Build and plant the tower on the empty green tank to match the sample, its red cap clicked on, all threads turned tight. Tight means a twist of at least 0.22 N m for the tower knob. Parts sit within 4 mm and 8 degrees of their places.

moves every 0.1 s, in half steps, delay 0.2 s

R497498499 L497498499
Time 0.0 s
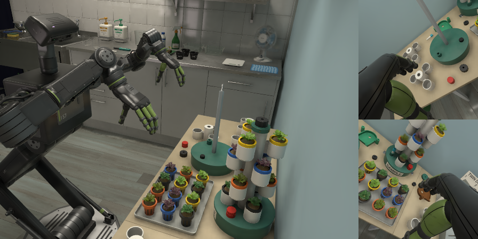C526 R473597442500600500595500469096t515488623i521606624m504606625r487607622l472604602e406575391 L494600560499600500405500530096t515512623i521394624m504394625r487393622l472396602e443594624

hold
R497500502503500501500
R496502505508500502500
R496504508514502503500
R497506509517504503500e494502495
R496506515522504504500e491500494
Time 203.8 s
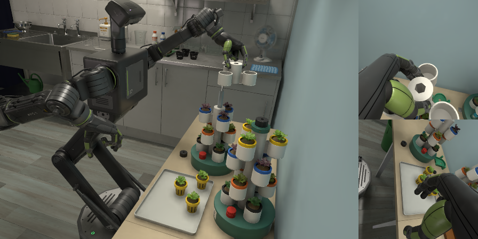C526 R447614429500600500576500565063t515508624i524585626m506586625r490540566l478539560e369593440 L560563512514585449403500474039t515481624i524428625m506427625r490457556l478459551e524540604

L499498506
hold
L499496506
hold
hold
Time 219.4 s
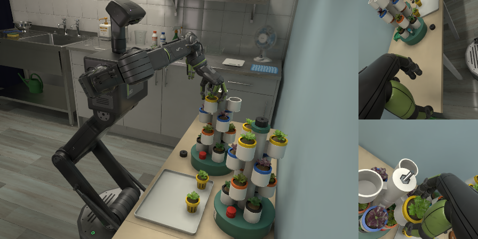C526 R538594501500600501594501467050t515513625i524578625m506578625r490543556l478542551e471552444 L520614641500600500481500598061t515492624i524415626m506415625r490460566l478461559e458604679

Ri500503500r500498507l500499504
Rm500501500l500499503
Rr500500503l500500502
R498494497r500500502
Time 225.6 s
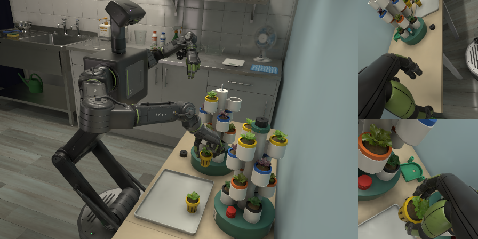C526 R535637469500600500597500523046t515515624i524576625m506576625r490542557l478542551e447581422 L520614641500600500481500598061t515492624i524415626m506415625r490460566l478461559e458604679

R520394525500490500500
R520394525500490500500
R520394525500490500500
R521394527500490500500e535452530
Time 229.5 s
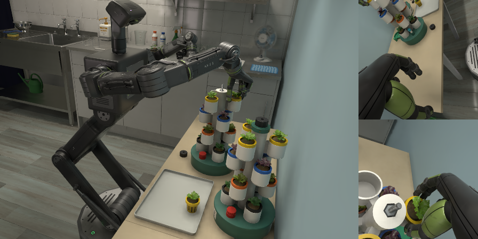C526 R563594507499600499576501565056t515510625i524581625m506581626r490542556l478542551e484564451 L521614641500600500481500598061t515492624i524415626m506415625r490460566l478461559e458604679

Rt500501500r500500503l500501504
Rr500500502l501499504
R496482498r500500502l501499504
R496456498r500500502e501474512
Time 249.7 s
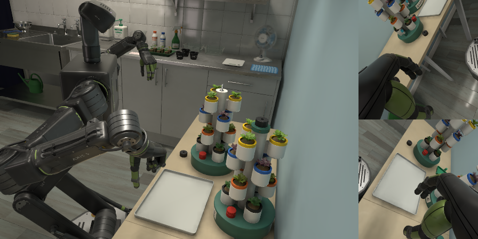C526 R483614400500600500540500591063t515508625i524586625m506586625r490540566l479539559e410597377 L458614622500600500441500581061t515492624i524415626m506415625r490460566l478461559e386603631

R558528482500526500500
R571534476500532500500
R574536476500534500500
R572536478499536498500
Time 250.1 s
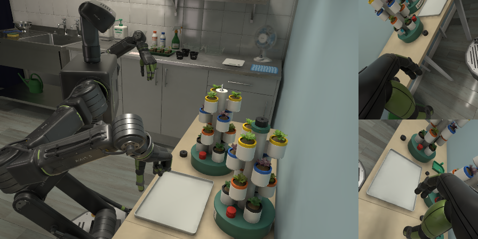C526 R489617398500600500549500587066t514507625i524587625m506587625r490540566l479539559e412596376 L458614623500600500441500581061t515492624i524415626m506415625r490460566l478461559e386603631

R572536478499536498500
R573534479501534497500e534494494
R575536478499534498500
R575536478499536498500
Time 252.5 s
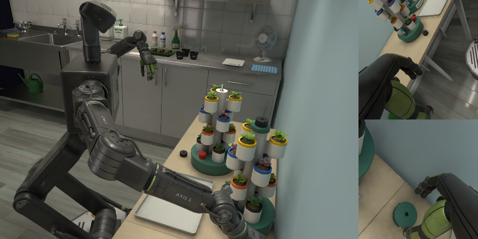C526 R560666375500600500599500485067t514506625i524588625m506587625r490540566l479539559e467587381 L459614623500600500441500581061t515492624i524415626m506415625r490460566l478461559e386603631

R497498499
hold
R500498500
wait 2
R496520501
R493540500500498500500
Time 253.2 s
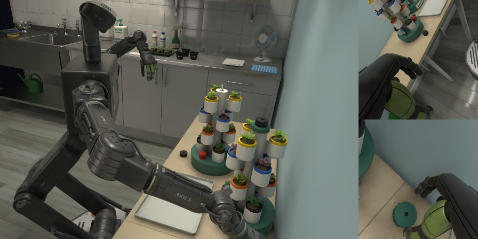C526 R560666375500600500599500485067t514506625i524588625m506587625r490540566l479539559e466587381 L459614623500600500441500581061t515492624i524415626m506415625r490460566l478461559e386603631

R496544501
R500538500
R500522500
hold
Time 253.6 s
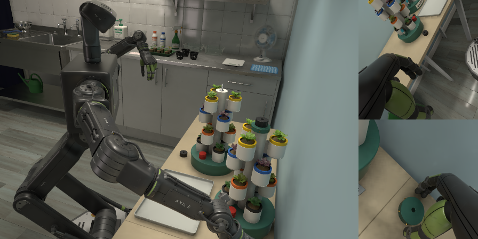C526 R559673375500600500599500486067t514506625i524588625m506587625r490540566l479539559e468589382 L459614623500600500441500581061t515492624i524415626m506415625r490460566l478461559e386603631

hold
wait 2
Rt501503500i500495500m500495501
hold
Rt500503500i500495500m500495500
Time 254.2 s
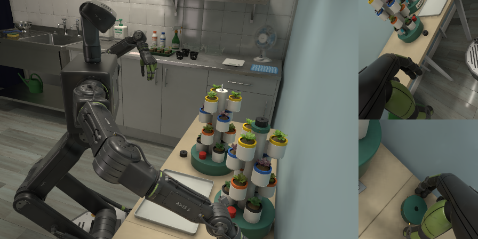C526 R559675375500600500599500486067t514506625i524588625m506587625r490540566l479539559e469591382 L459614623500600500441500581061t515492624i524415626m506415625r490460566l478461559e386603631

Rt500503500i500495500m500495500
Rt500503500i500495500m500494500
Rt500503500i500495500m500495500
Rt500504500i500495500m500495500
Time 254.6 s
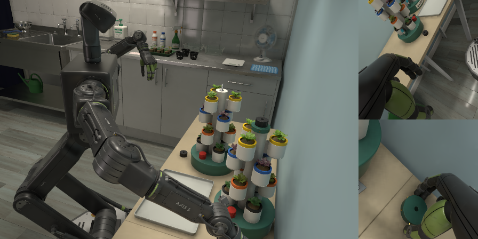C526 R559675375500600500599500486057t515509625i524581625m506581625r490540566l479539559e469591382 L459614623500600500441500581061t515492624i524415626m506415625r490460566l478461559e386603631

Rt500504500i500495500m500494500
Rt500500499i500499500m500499500
Rt500506500i500498500m500498499r500500499
Rt501513499i499496499m500496498r500500497l500500497
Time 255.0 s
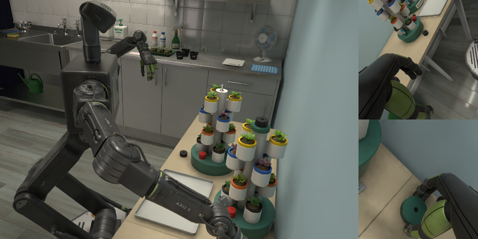C526 R559675375500600500599500486050t515511625i524576626m506576626r490540566l479539559e469591382 L459614623500600500441500581061t515492624i524415626m506415625r490460566l478461559e386603631

Rt501516499i499494499m500494498l501500497
Rm500493498r500500497
R500498500t501516498i499491499m500491498r500500497l501501498
Rl500500498
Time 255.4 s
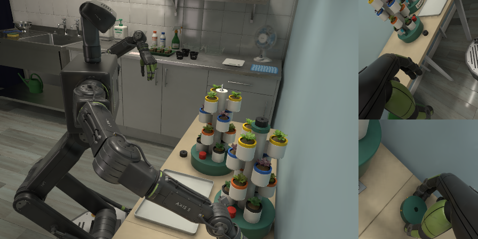C526 R559675375500600500599500486049t515512625i524576625m506576625r490540564l479540557e469591382 L459614623500600500441500581061t515492624i524415626m506415625r490460566l478461559e386603631

Rr500500497l500500498
Rl500500498
Rt500516498r500501497l500501498
R502484499
R504456499r500501498l500501498
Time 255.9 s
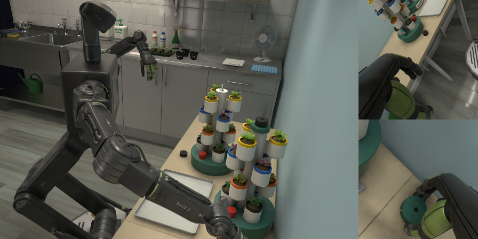C526 R559675375500600500599500486048t515513625i524575626m506575625r490540560l479540554e469591382 L459614623500600500441500581061t515492624i524415626m506415625r490460566l478461559e386603631

R502428503500502500500
R493408512500504500500
R475402524500506500500r500501499l500501499
R459408540500510500500
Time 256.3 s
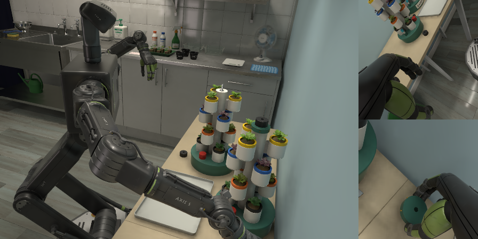C526 R559667375500600500599500486048t515512625i524575626m506575625r490541557l478541552e466588381 L459614623500600500441500581061t515492624i524415626m506415625r490460566l478461559e386603631

R450418551500512500500
R445422557500512500500r499501499
R443424558500514500500
R443426558501514502500
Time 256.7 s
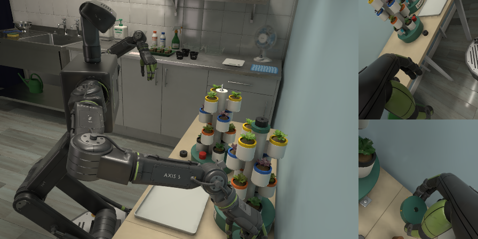C526 R552648383500600500598500479048t515512625i524575626m506575625r490542556l478542551e454585376 L459614623500600500441500581061t515492624i524415626m506415625r490460566l478461559e386603631

R444428560501512502500
R446428563501512502500
R450428565501510502500
R454430570501506502500
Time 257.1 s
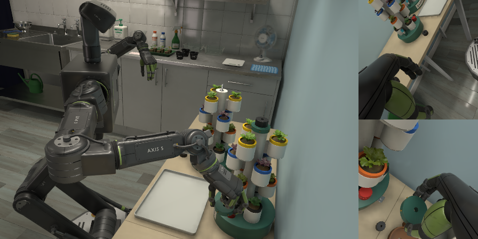C526 R539632396501600500595499469048t515512625i524575626m506575625r489543556l478542551e444585374 L458614623500600500441500581061t515492624i524415626m506415625r490460566l478461559e386603631

R460434576
R467436583
R474440590501494504500
R482444594501490504500e557456517
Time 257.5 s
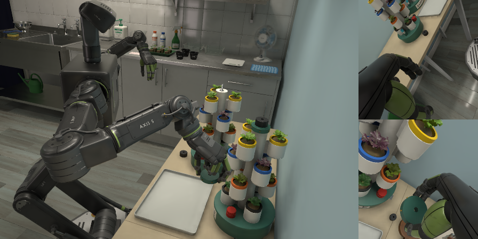C526 R529616411502600500593498464048t515512625i524575626m506575625r489543556l478542551e445584374 L458614623500600500441500581061t515492624i524415626m506415625r490460566l478461559e386603631

R489450597501484502500
R496452600501480502500
R504460601501478502500
R511462601501474502500
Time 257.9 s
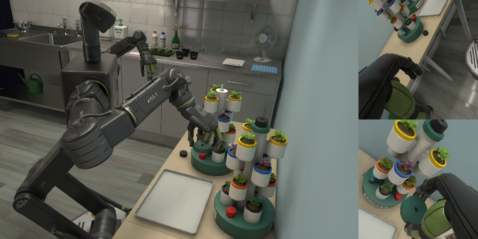C526 R524603430501600500595499470048t515512625i524575626m506575625r489543556l478542551e457575377 L459614623500600500441500581061t515492624i524415626m506415625r490460566l478461559e386603631

R517466602501472502500e564450548
R521466602501472502500e560448553
R524462600502472499500
R528460597502474499500
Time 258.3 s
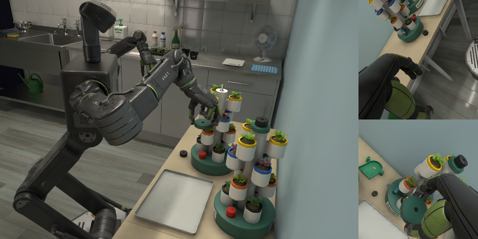C526 R526595453500600499599500488048t515512625i524575626m506575625r489543556l478542551e472565387 L459614623500600500441500581061t515492624i524415626m506415625r490460566l478461559e386603631

R528460595503476501500
R533458591503478501500
R540452587500482500500
R546448582500484500500e537464579
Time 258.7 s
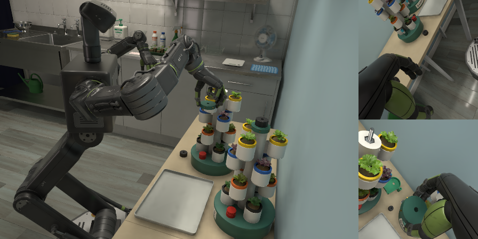C526 R532587474500600500600500508048t515512625i524575626m506575625r489543556l478542551e485556401 L459614623500600500441500581061t515492624i524415626m506415625r490460566l478461559e386603631

R550446577502488499500
R554444572502492499500
R546466561502492499500
R534506542
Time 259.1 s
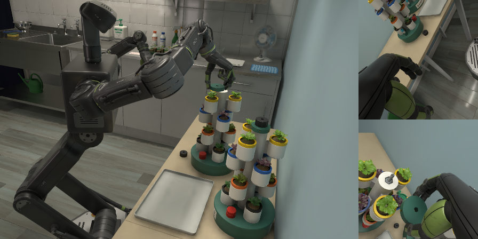C526 R542576493499600499598501520048t515513625i524575626m506575625r489543556l478542551e494548418 L459614623500600500441500581061t515492624i524415626m506415625r490460566l478461559e386603631

R519524521501498497500
hold
hold
R498498497
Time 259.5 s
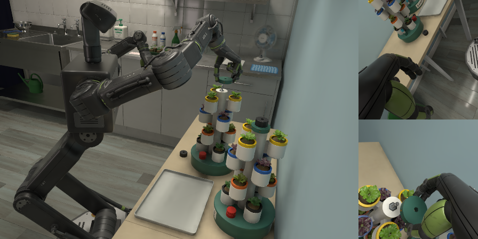C526 R550574504499600499597501524048t515512625i524575626m506575625r489543556l478542551e498548429 L459614623500600500441500581061t515492624i524415626m506415625r490460566l478461559e386603631

R499498498
R499500506
R497500517501500502500
R492502524
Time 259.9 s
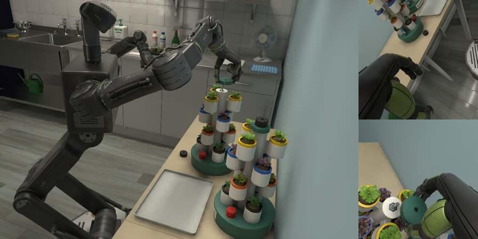C526 R550575504500600500597500524048t515512625i524575626m506575625r489543556l478542551e498548429 L459614623500600500441500581061t515492624i524415626m506415625r490460566l478461559e386603631

R492502527501500502500
R494504523501500502500
R496506515
R496508505
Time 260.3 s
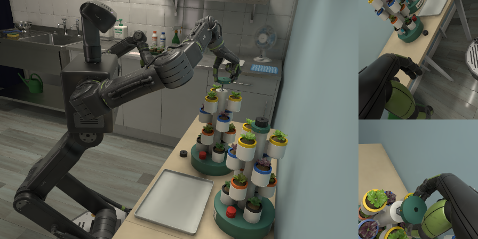C526 R549575509499600500597501524048t515512625i524575626m506575625r489543556l478542551e499548433 L459614623500600500441500581061t515492624i524415626m506415625r490460566l478461559e386603631

R497508499
R498510497e500498500
R498510497m500493499e500498500
R499514498e502502499
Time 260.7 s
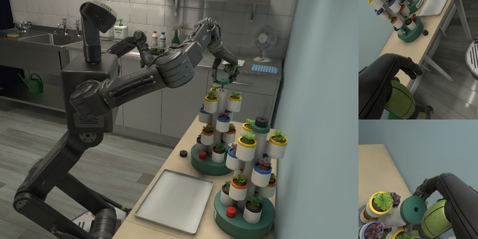C526 R549577512499600500597501524048t515512625i524575626m506575625r489543556l478542551e500548434 L459614623500600500441500581061t515492624i524415626m506415625r490460566l478461559e386603631

R499522498
R498524497
R498524497
R497516499
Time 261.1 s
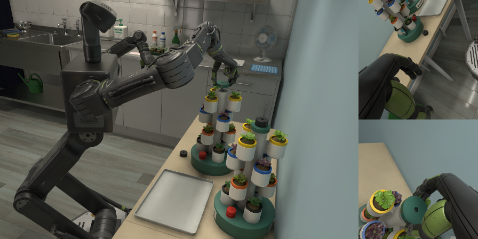C526 R549581511499600500597501524048t514513625i524575626m506576626r489543556l478542551e500549434 L459614623500600500441500581061t515492624i524415626m506415625r490460566l478461559e386603631

R497506499
Rt503515498m500492498
hold
hold
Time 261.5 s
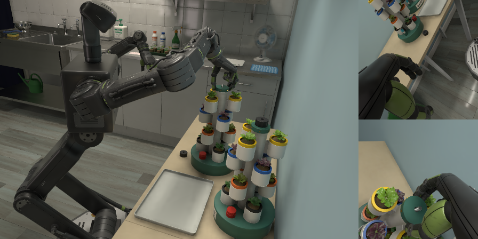C526 R549585511499600500597501524048t514513624i524575626m506576626r489543556l478542551e501551433 L459614623500600500441500581061t515492624i524415626m506415625r490460566l478461559e386603631

Rt501508499i500496499m500496499
Rt499500500i500499500m500500501
Rt499498500i500502500m500502500
Rt500496500i500504500m500504500
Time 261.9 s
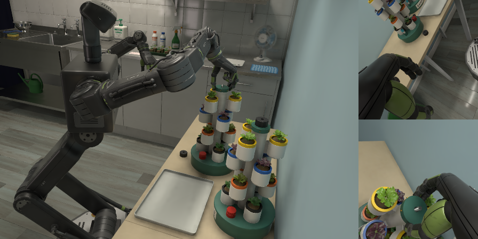C526 R549585511499600500597501524048t515512624i524576626m506576626r489543556l478542551e501551433 L459614623500600500441500581061t515492624i524415626m506415625r490460566l478461559e386603631

R498498497t501491500i500512500m500512499r500499502l500499501
Rt501493500r501497503l501498505
Rt501498500i500506500m500506500r500498506l500499503
Rm500501500r500499504l501498505
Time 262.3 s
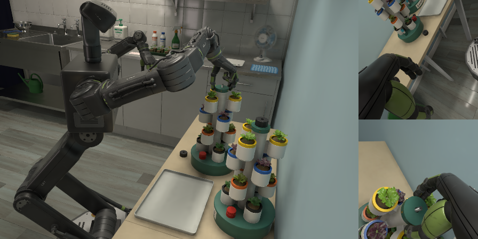C526 R549585512499600500597501524059t514508624i524581626m506582626r489542556l478542551e501551433 L459614623500600500441500581061t515492624i524415626m506415625r490460566l478461559e386603631

Rt500502500m500499500r500500503l500500503
Rr500500502
R498484497r500500502l500500502
R498458494r500500502
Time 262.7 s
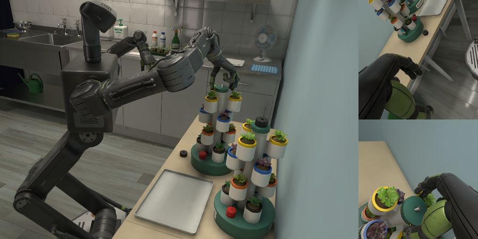C526 R549585511499600500597501524067t515506624i524587626m506588626r490540562l478540557e501551433 L459614623500600500441500581061t515492624i524415626m506415625r490460566l478461559e386603631

R486452476500494500500r500500502
R466470443500486500500r500500502l501500501
R453494416500482500500
R449514407500480500500e464522401
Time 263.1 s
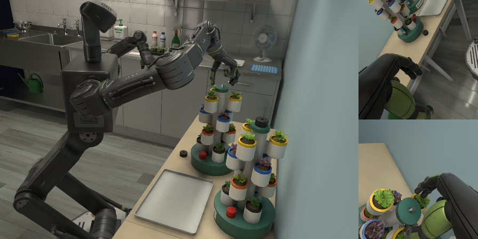C526 R548579510499600500597501526067t515506624i524587626m506587626r490540564l478540558e500549432 L459614623500600500441500581061t515492624i524415626m506415625r490460566l478461559e386603631

R448526410500480500500l500499501
R449530411500480500500
R447530412498480501500
R449530411498480501500
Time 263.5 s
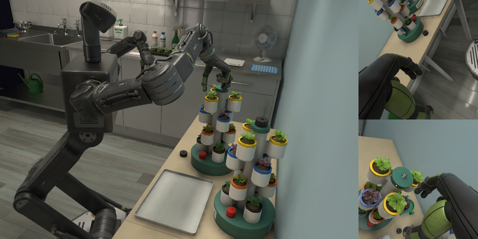C526 R537581491499600500592501539067t515506624i524587626m506587626r490540566l479539559e492554411 L459614623500600500441500581061t515492624i524415626m506415625r490460566l478461559e386603631

R448530410500480500500
R450530408500480500500
R450530408499480498500
R449530411498480501500
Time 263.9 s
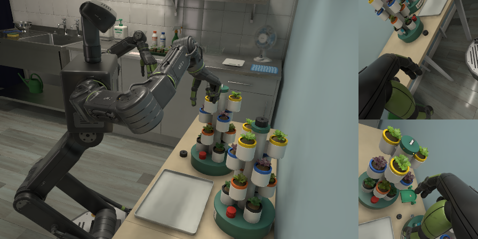C526 R526588472499600500585501553067t515506624i524587626m506587626r490540566l478539560e479565391 L459614623500600500441500581061t515492624i524415626m506415625r490460566l478461559e386603631

R449530411498480501500
R450530413498480501500
R450530413498480501500
R451530410498480501500
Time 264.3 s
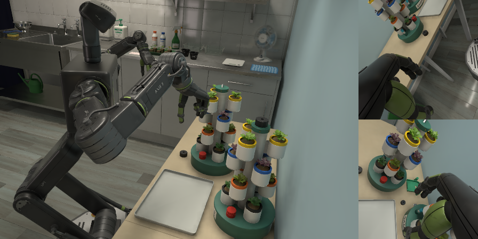C526 R514595453500600500575500566067t515506624i524587626m506587626r490540566l478539560e459576378 L459614623500600500441500581061t515492624i524415626m506415625r490460566l478461559e386603631

R451530410498478501500e400542488
R451530410498478501500e411546498
R452530412498480501500e417542503
R452530412498480501500
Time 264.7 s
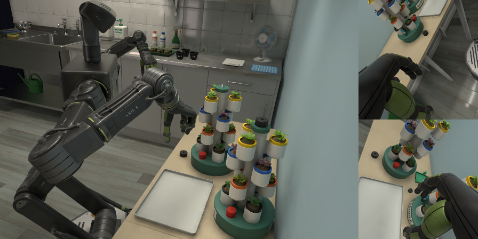C526 R503602434500600500564500577067t515506624i524587626m506587626r490540566l478539560e436586373 L458614623500600500441500581061t515492624i524415626m506415625r490460566l478461559e386603631

R452532412498480501500
R452532412498480501500
R455528419498480501500
R464522433498482501500e468518510
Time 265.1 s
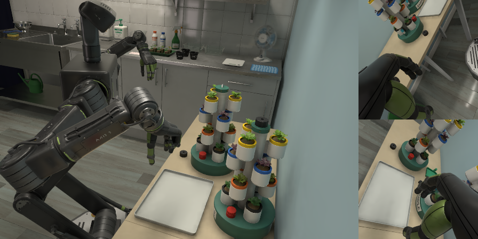C526 R491609415500600501552499586067t515506624i524587626m506587626r490540566l478539560e418594375 L458614623500600500441500581061t515492624i524415626m506415625r490460566l478461559e386603631

R477516455498488501500e487514506
R491506480e492508503
hold
hold
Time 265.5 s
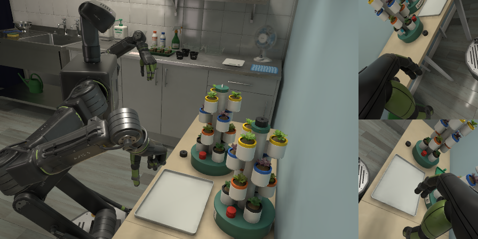C526 R483614401500600501540499591067t515506624i524587626m506587626r490540566l478539560e410598377 L458614623500600500441500581061t515492624i524415626m506415625r490460566l478461559e386603631

hold
hold
hold
R506500501
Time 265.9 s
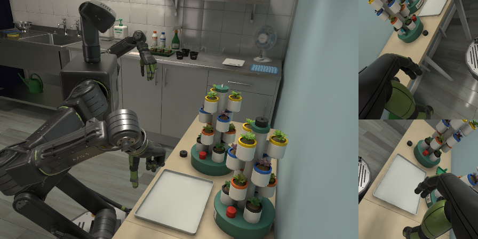C526 R482614400500600500540500592067t515506624i524587626m506587626r490540566l478539560e410598377 L458614623500600500441500581061t515492624i524415626m506415625r490460566l478461559e386603631

hold
R504500499
hold
hold
B500500499
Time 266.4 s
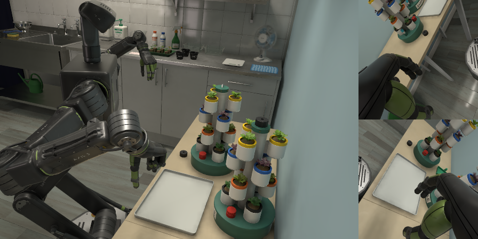C526 R483614400500600500540500592067t515506624i524587626m506587626r490540566l478539560e410598377 L458614623500600500441500581061t515492624i524415626m506415625r490460566l478461559e386603631

B500498492
B499496478
B498493461
B498490448
B497488438
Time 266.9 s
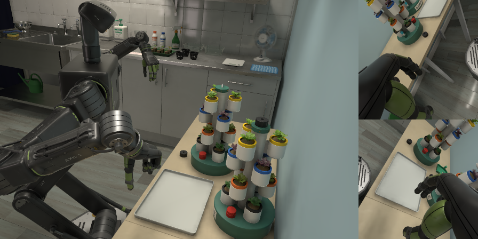C526 R478614396500600500544500590067t515506624i524587626m506587626r490540566l478539560e407598376 L463614620500600500444500583061t515492624i524415626m506415625r490460566l478461559e390603631

B497487432
B497487430
B497488433
B497489438
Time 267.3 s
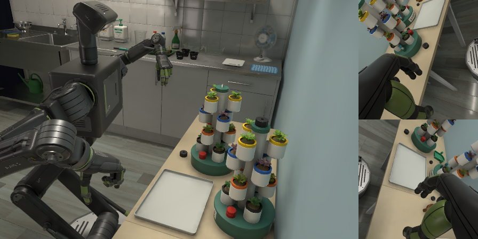C526 R455614381500600500561500580067t515506624i524587626m506587626r490540566l478539560e383598375 L483614603500600500461500592061t515492624i524415626m506415625r490460566l478461559e412603628

B497490448
B498492460
B499495475
L503500501
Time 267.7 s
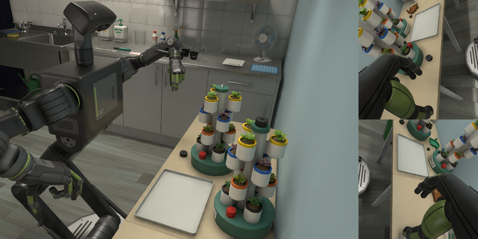C526 R432614371500600500574499568067t515506624i524587626m506587626r490540566l478539560e358598379 L498614585500600500478500598061t515492624i524415626m506415625r490460566l478461559e434603622

hold
hold
hold
hold
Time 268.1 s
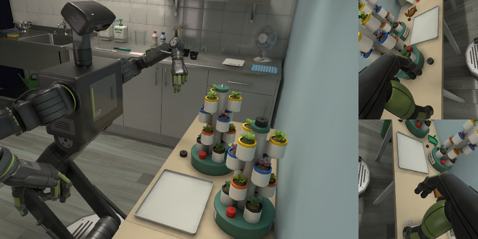C526 R428614370500600500576499566067t515506624i524587626m506587626r490540566l478539560e352598380 L501614582500600500481500598061t515492624i524415626m506415625r490460566l478461559e439603620

L505500497500498500500t500499500i500501500m500501500
L519508489500484500500t500495500i500505500m500505500
L538518481500470500500
L545522477500464500500t499495500i500504500m500504500
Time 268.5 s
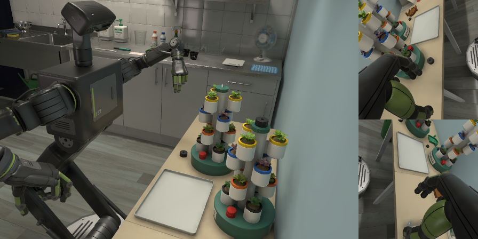C526 R428614370500600500575500566067t515506624i524587626m506587626r490540566l478539560e352598380 L501614581500600500479500598060t515491624i524416626m506416625r490460566l478461559e439603620

L545520477500462500500t500495500m500502500
L545520477500462500500t500499500e506498501
L545522477499464498500e507498500
L545522477499464498500e508494502
